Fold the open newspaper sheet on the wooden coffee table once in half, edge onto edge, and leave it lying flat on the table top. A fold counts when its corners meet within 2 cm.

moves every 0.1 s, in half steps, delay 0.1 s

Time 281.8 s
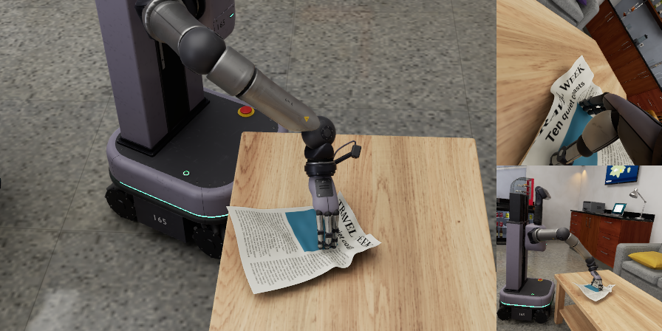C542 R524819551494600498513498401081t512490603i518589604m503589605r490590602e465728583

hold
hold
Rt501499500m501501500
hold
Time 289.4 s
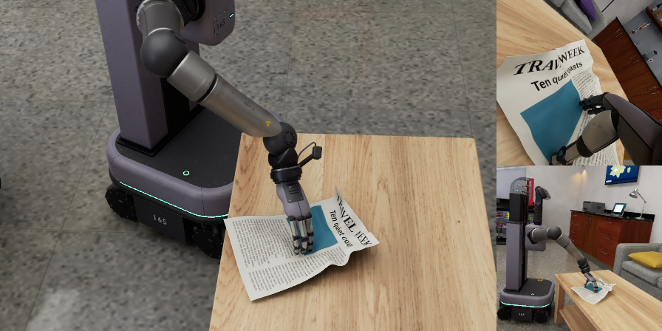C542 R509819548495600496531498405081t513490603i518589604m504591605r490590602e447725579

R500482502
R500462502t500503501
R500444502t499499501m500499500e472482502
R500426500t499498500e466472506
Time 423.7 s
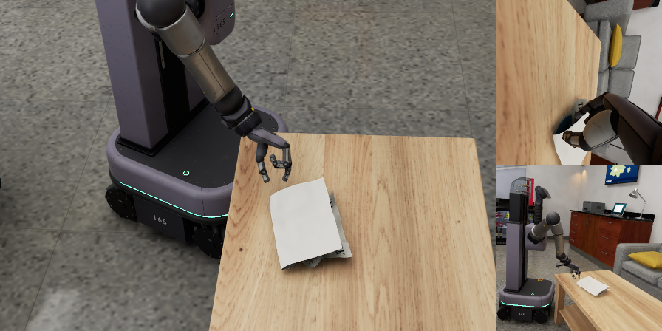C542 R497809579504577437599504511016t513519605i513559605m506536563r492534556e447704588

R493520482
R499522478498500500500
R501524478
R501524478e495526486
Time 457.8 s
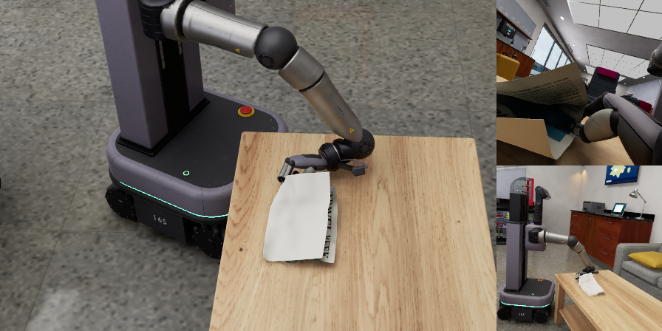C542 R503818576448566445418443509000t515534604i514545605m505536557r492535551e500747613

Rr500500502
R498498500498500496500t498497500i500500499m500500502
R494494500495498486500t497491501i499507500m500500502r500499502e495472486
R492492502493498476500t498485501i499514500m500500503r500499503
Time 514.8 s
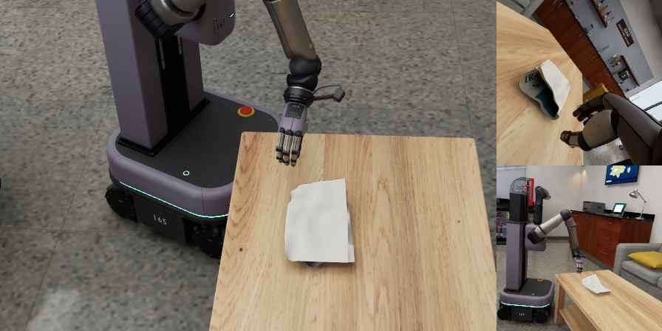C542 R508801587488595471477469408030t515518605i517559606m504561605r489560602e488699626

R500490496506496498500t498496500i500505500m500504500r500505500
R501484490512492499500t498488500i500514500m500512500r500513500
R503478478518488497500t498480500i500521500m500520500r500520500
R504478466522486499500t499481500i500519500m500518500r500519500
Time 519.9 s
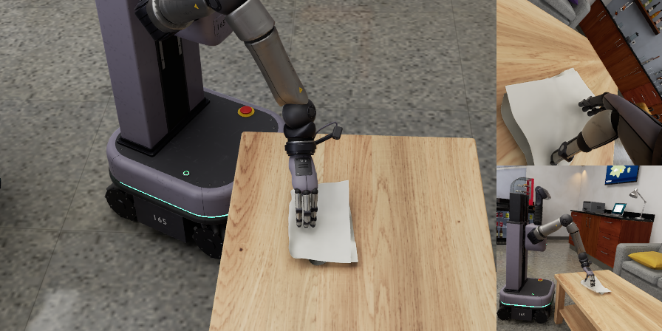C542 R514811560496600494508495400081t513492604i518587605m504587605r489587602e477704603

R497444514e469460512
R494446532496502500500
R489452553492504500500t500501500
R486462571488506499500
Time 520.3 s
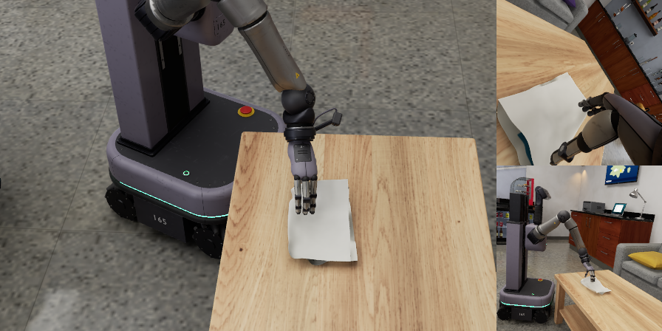C542 R514803563496600494508494400081t513492604i518586605m504587605r489587602e473698606

R483474581486506499500
R483486583486508499500
R483496579486508499500
R486502565486508499500
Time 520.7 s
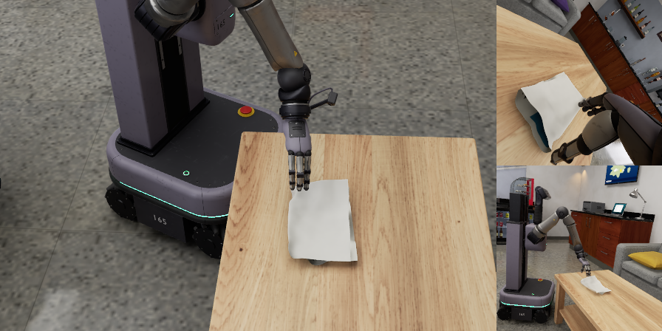C542 R511799576496599486504486401081t513493604i518586605m504587605r489587602e476693615

R489508549488506499500
R494508532490506499500
hold
hold
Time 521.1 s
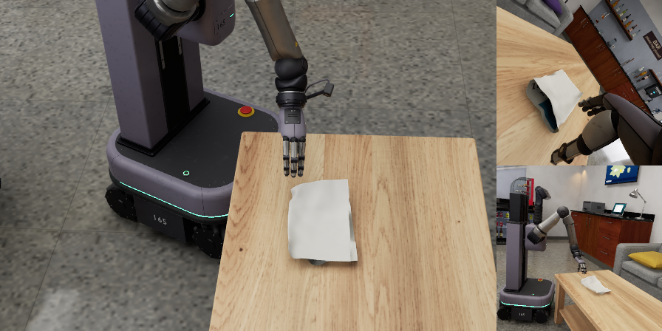C542 R510800583496598480500480402081t513493604i518586605m504587605r489587602e480694620

hold
hold
R504500500512502505500
R510500501523504509500
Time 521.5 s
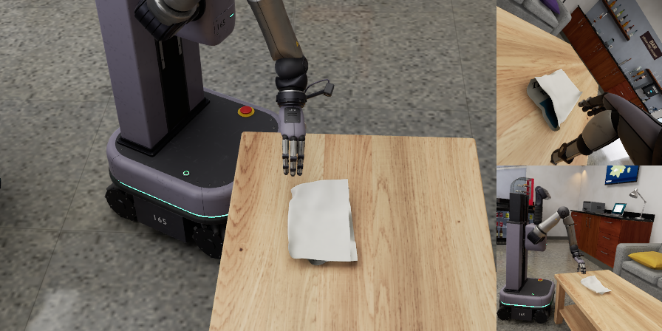C542 R510800584496598479500479402081t513493604i518586605m504587605r489587602e480694620

R516506501533504512500
R520514503537504514500e477516445
R518524501535502516500e485528441
R516530499533502518500
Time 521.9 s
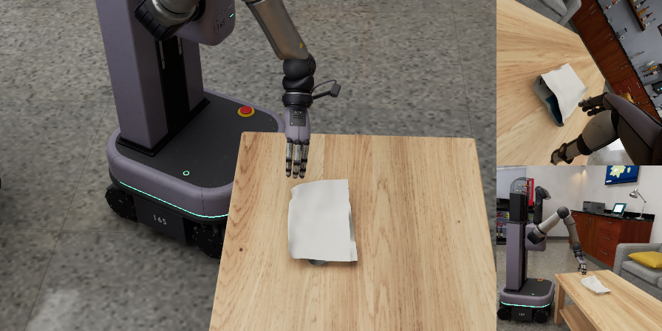C542 R512802584489599497498497400081t513493604i518586605m504587605r489587602e476696612

R512534499525502514500
R508536498519502509500
R504536500
R502534502
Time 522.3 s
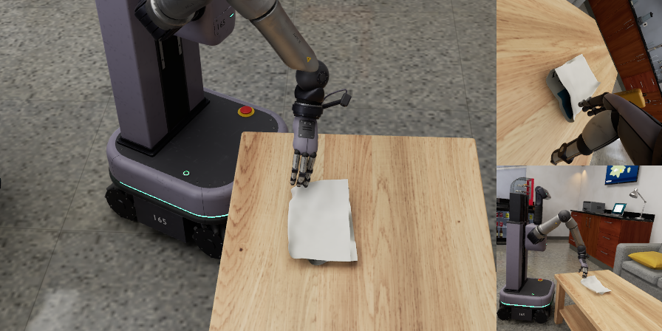C542 R513807584481598511497511401081t513493604i518586605m504587605r489587602e477702606

R502530504
R502526504
R500520504
R498514502
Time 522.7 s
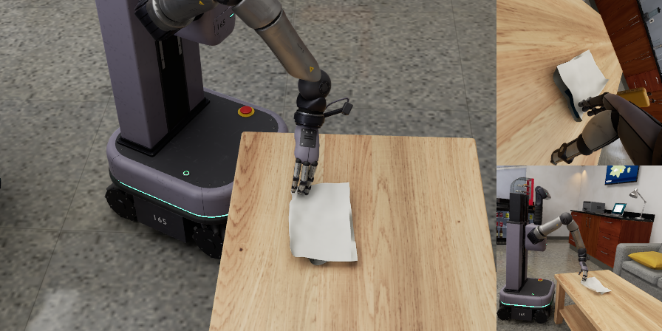C542 R514812585481597513496512401081t513493604i518586605m504587605r489587602e480705606

R498508502
hold
hold
hold
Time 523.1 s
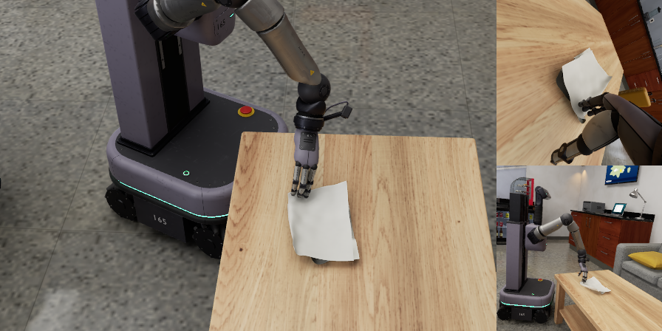C542 R514814585481597513496512401081t513493604i518586605m504587605r489587602e481705606

R500498500500500502500
hold
hold
hold
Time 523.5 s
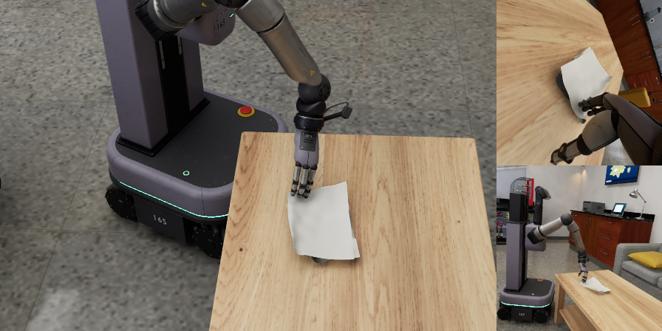C542 R514814585480597513496512401081t513493604i518586605m504587605r489587602e481705606

hold
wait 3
R500496502
R500490502
R500484502
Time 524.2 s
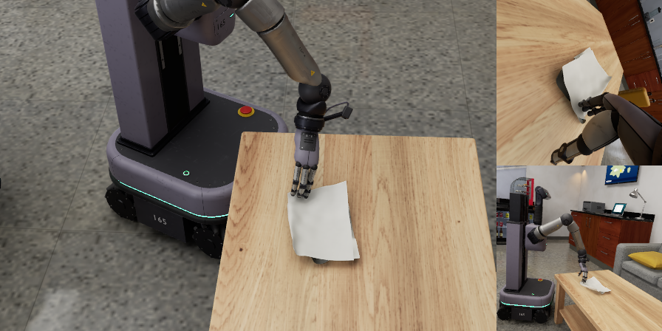C542 R514814585480597513496512401081t513493604i518586605m504587605r489587602e481705606

R500480502
R500474502e482486497
R500470500
R500462500
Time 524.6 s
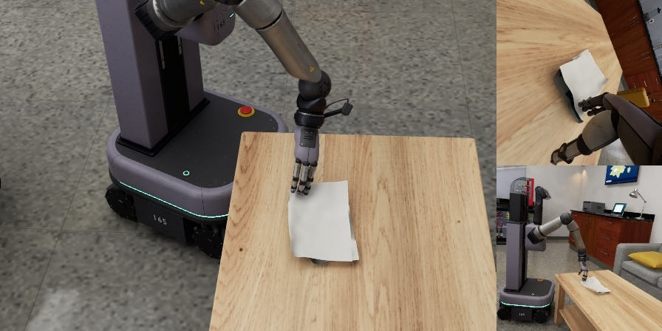C542 R514811585480597512496512401081t513493604i518586605m504587605r489587602e478703606

R500456502498500498500
R498458502490500495500
R496462504481498491500
R492468502471496488500
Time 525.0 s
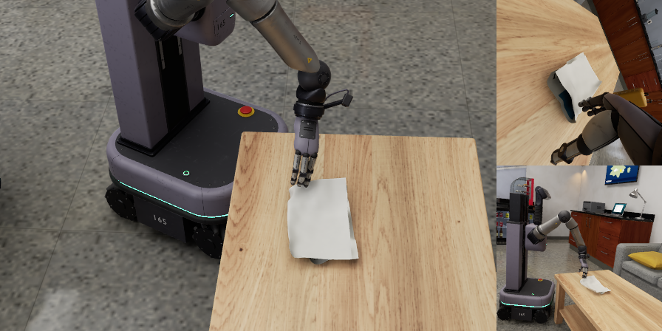C542 R513804585482598510496510401081t513493604i518586605m504587605r489587602e476698609

R488474503465496484500e511470555
R484480501465496484500e517476555
R482488499467496484500e521486549
R482494499473496486500
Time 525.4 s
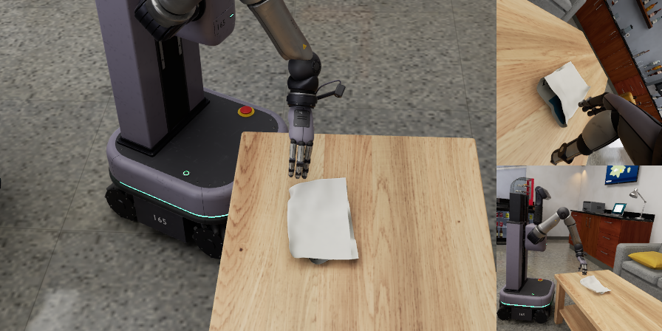C542 R512800584490599491499491400081t513493604i518586605m504587605r489587602e478694617

R484498499479496491500
hold
hold
hold
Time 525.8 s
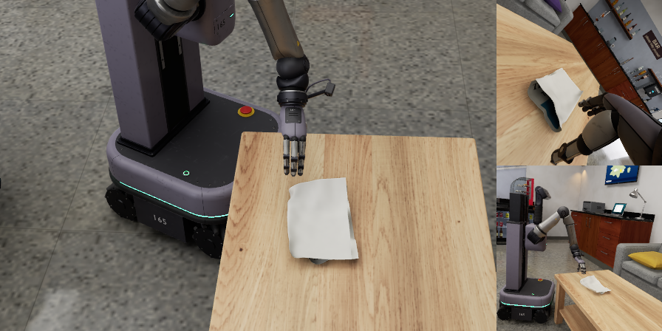C542 R510800584495598480500480402081t513493604i518586605m504587605r489587602e480694621

hold
R500498500
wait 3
R500498500
hold
hold
R498498494500500498500t500511501i500493500m500492500r500492500
R499498486504498496500t500514501i500489500m500488500r500489500
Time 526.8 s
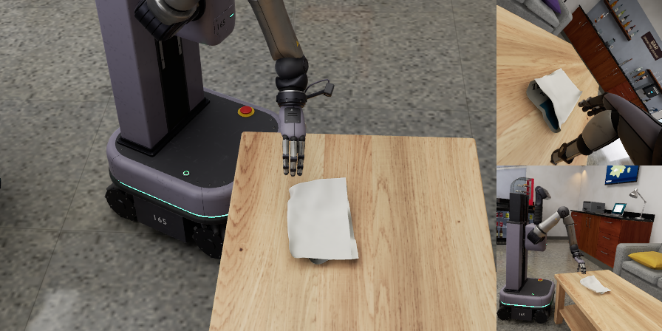C542 R509800583496598480500480402077t513495604i518584606m504585605r489585602e480694621

R499496476508496492500t500513500i500489500m500488500r500489500
R498494468513492491500t500510500i500490500m500488500r500489500
R498494464515490489500t500511500i500489500m500488500r500489500
R496494460517490487500t500513500i500489500m500488500r500489500
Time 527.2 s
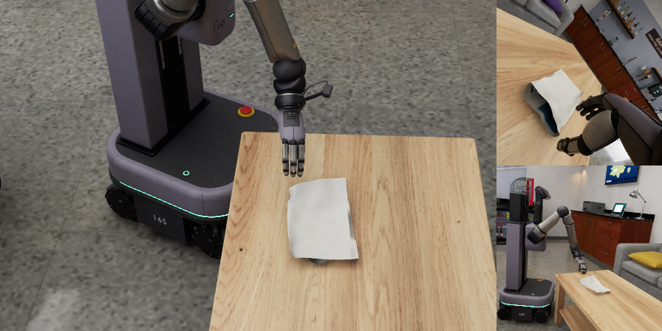C542 R510800579500599485502485401050t513509605i518571606m504571605r489572602e476693617

R496494460517488485500t500511500i500489500m500488500r500488500
R496496460519488485500t500510500i500487500m500488500r500487500
R497498458521486483500t500501499i500498499m500499499r500493500
R498500458525486481500t500507498i500495499m500498499r500494500
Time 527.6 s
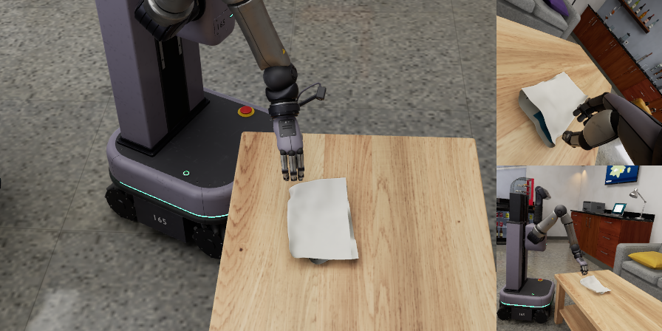C542 R509799572510599497509496400022t513522605i518556606m504556605r489556603e467692609

R498504460527484480500t500504500i500496500m500496500
R498510462529482478500t500503500i500496500m500496500
R496518466529480476500t500502500i500497500m500496500
R496526472529480476500t500503499i500497499m500499499
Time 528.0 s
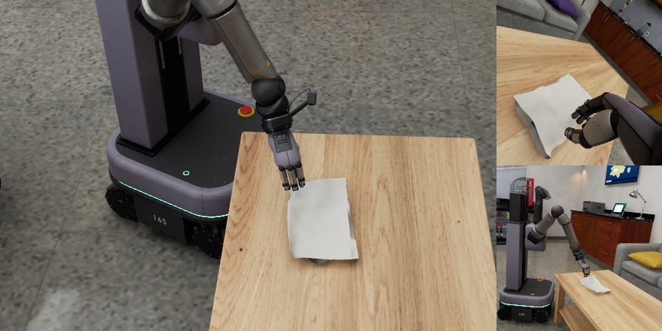C542 R510800567520597512517509402016t513525604i518553605m504554605r489553603e456695599

R495530482527482480500t500501500i500499500m500499500
R497532490523486483500t500502500i500499500
R498532496515492489500t500506499i500497499m500499500
R500534498t500498500i500501500m500501500
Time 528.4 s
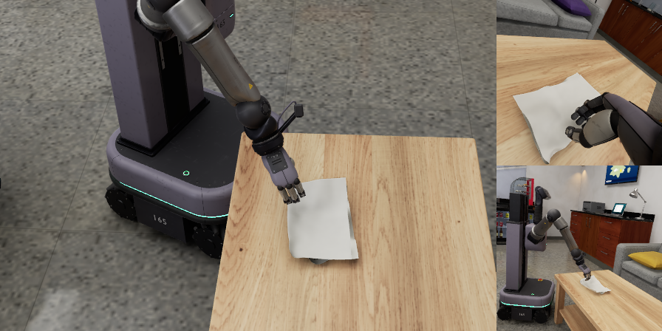C542 R509805564528591529528521406012t513528604i518552605m504553605r489553603e448702591

R500532500t500498501i500501501m500500501
R500528500i500502501
R498524500m500499500
R498520502
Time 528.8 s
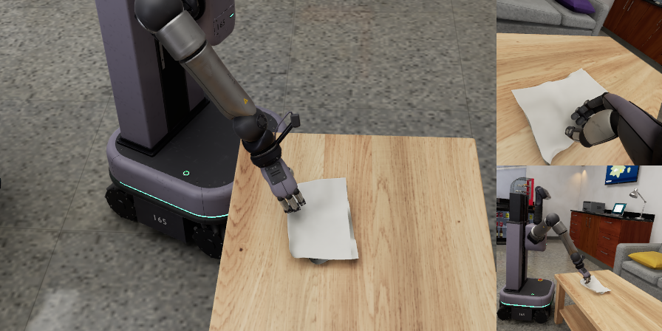C542 R509810564530590531529522407013t513527605i518552606m504553606r489553603e445707587

R498516502
R496516502
R494514502
R494514502
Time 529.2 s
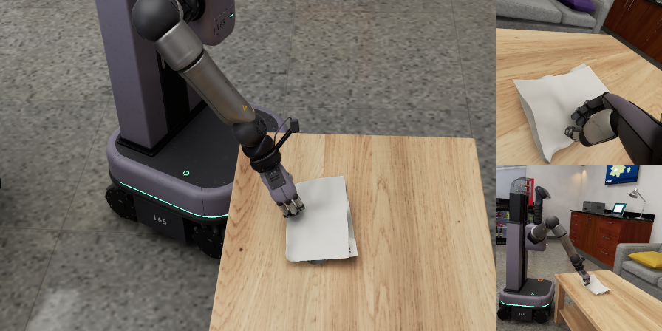C542 R509813564530590531529522407013t513527605i518552605m504552605r489553603e444710585

R494512502
R494512502
R496508502
R498506502
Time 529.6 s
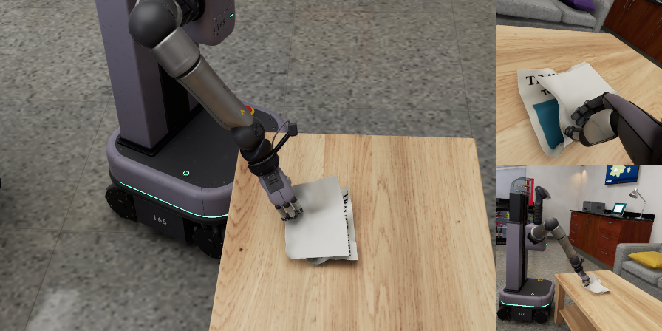C542 R508816564530590531529522407013t513527605i518552605m504552605r489553603e442713583

Rr500500499
hold
Rt499499500
hold
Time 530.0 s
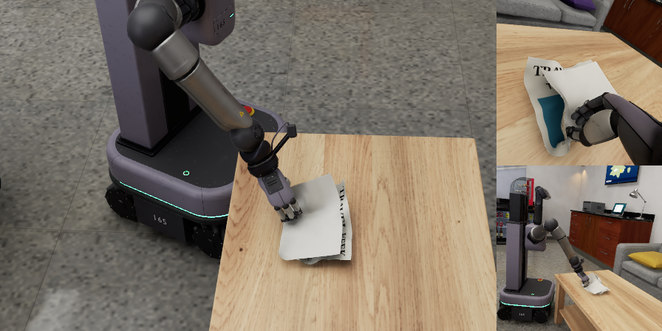C542 R507816564530590531529522407013t513527605i518552605m504552605r489552602e442713583

hold
hold
Rt500500499r501501501
R500500502
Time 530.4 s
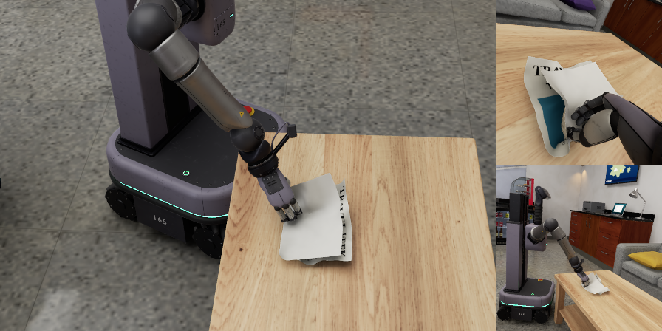C542 R507816564530590531529522407013t512526605i518552605m504552605r489552601e442713583

hold
hold
R502500502
Rt500501500i500498500m500499500r499494500
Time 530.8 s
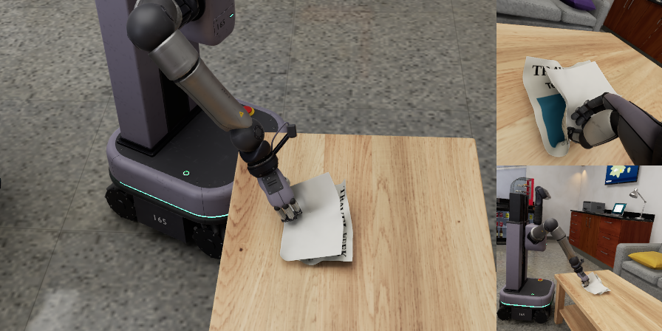C542 R507816564530590531529522407013t513526604i518552605m504552605r490553602e442713583

Rt501506499i500495499m500498499
Rt500503499i500497499
Rt500503500i500498499m500499500r500497500
hold
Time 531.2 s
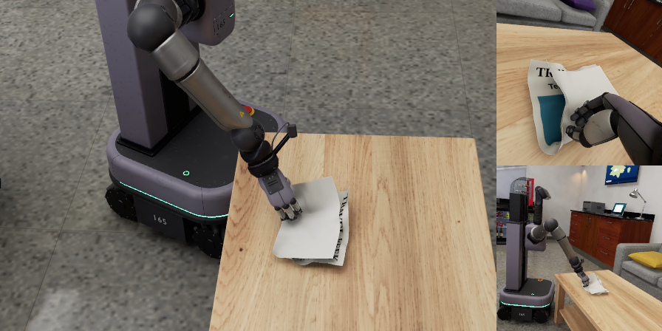C542 R508816564530590531529522407008t513529603i518549605m504550604r489547602e442713583

hold
Ri500499500m500499500r500499500
hold
Rr500499500
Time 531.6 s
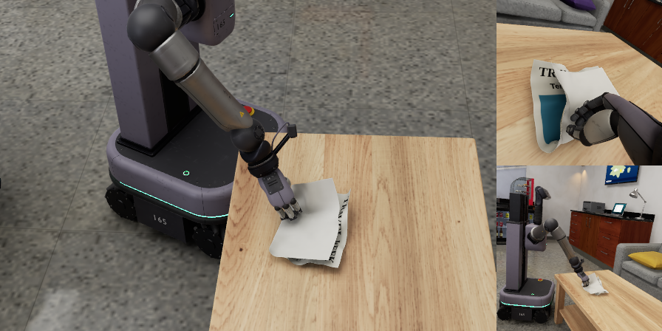C542 R508816564530590531529522407006t513530604i518548604m504549605r490545602e442713583

hold
R500500500498500502500t500499500r500499500
R500502500490502503500e506502500
R502502502484504505500
R502504504478506507500i500501501e498516492
R502504504476506507500t500499501
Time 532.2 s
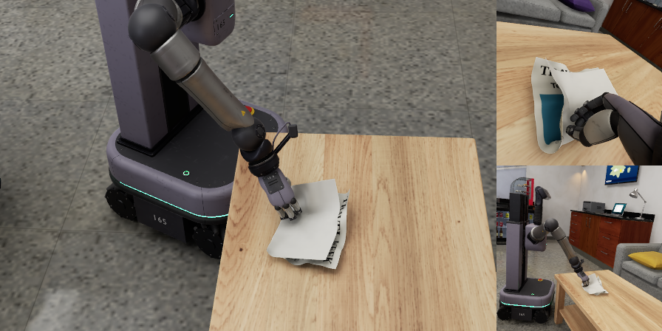C542 R508817564528593524527516405007t513529604i518548605m504549605r490543602e443714583

R502504504474504506500e493526488
R502504504478504507500
R502502504482502505500i500499500m500500501
R502502502488502503500t500501500m500499501r500500501
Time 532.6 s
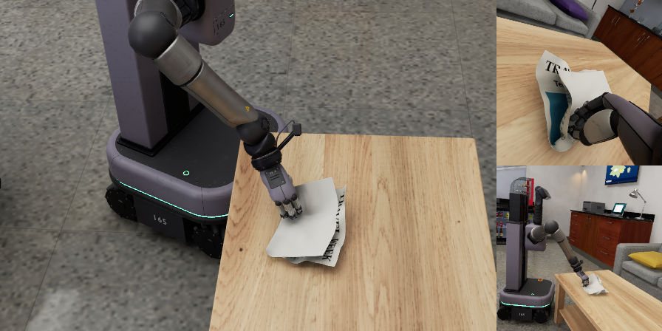C542 R508817564525596512525505403008t513528605i518548605m504549605r490543602e443717581

Ri500499500
R502502502496500502500i500499500r500499500
Ri500499500m500499500
R500502502t500502500
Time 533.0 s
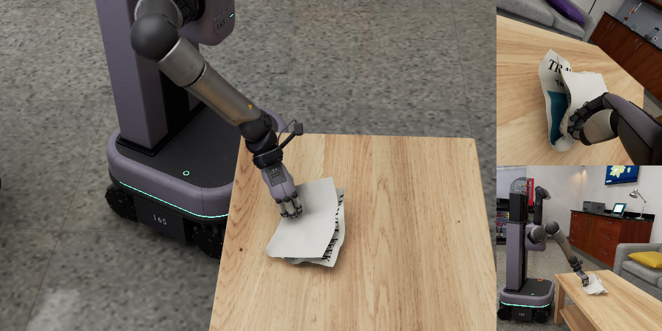C542 R508817564524597508524502403007t513528605i518548605m504548605r490542602e443717581

Ri500498500
Rm500499500r500499500
Rt500503499
Ri500498499m500498500r500498500
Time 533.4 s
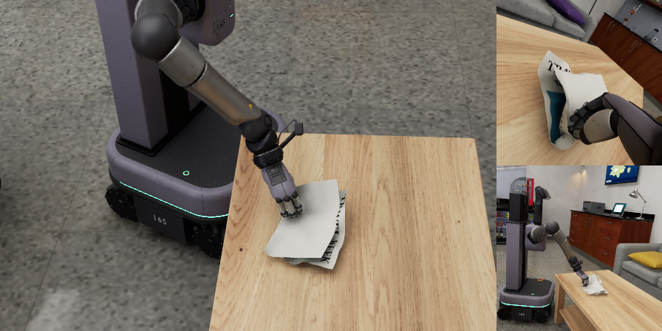C542 R508817564524597507525501403006t513529605i518547606m504547605r490541602e443717581

Ri500498499
hold
hold
hold
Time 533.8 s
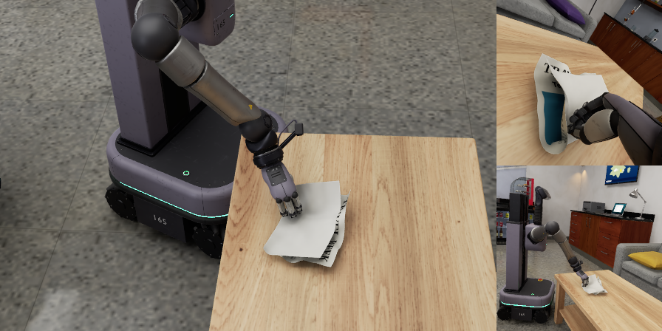C542 R508818564524597507525501403002t513531604i518546605m504545605r490540602e443717581

hold
hold
Rt500499500
Rt500494501
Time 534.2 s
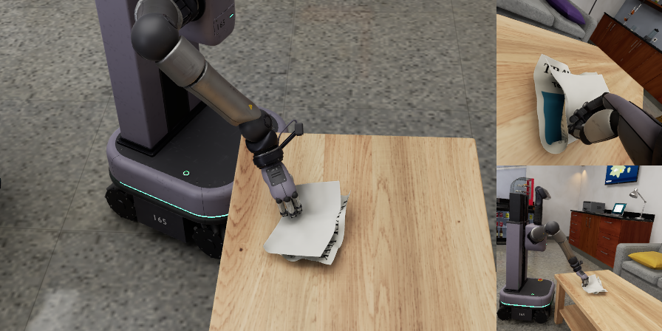C542 R508818564524597507525501403002t513531604i518546605m504545605r490540602e443717581

Rt500493501
hold
Rt499493500
Rt499493500
